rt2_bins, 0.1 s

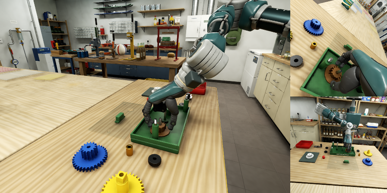R 491 -49 42, 0 0 -100, 100 0 0, 46, tips 15 16 125, 24 77 125, 7 77 125, -10 40 66, -21 39 59. Base. Camera 383 331 290, 35 -86 -37, -93 -38 -1

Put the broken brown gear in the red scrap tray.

0 128 128 128 128 128 128 155 128 129 128 128 126 128 128 126 128 128 128 128 128 128 128 128 128 128
